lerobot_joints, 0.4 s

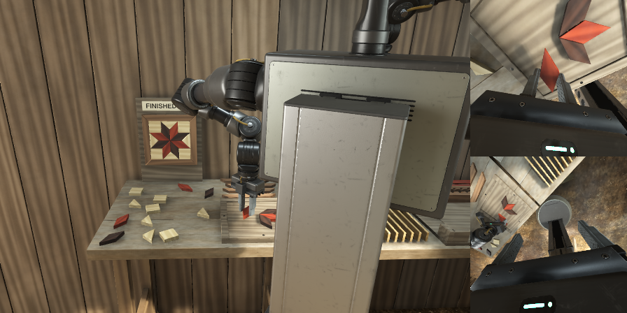R joints 131 0 -88 121 -68 36 -142, 317 12 453, 0 0 -100, 0 -100 0, 110. L joints 69 59 -114 135 -66 -37 -34, 269 345 71, 1 0 -100, -25 -97 0, 34. Torso joints 862. Base. Camera -673 -91 654, 83 43 -35, 46 -89 2
{"right_j1.pos": 131.1, "right_j2.pos": 0.3, "right_j3.pos": -87.8, "right_j4.pos": 120.6, "right_j5.pos": -67.9, "right_j6.pos": 35.7, "right_j7.pos": -141.7, "right_grip.pos": 100, "left_j1.pos": 68.9, "left_j2.pos": 58.9, "left_j3.pos": -113.5, "left_j4.pos": 135.4, "left_j5.pos": -66.0, "left_j6.pos": -37.0, "left_j7.pos": -34.0, "left_grip.pos": 31, "t1.pos": 862.1, "forward.pos": 0.0, "left.pos": 0.0, "turn_left.pos": 0.0}

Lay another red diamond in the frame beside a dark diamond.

{"right_j1.pos": 131.1, "right_j2.pos": 0.3, "right_j3.pos": -87.8, "right_j4.pos": 120.6, "right_j5.pos": -67.9, "right_j6.pos": 35.7, "right_j7.pos": -141.7, "right_grip.pos": 100, "left_j1.pos": 68.5, "left_j2.pos": 53.1, "left_j3.pos": -113.4, "left_j4.pos": 134.2, "left_j5.pos": -67.8, "left_j6.pos": -37.5, "left_j7.pos": -27.8, "left_grip.pos": 21, "t1.pos": 862.2, "forward.pos": 0.0, "left.pos": 0.0, "turn_left.pos": 0.0}
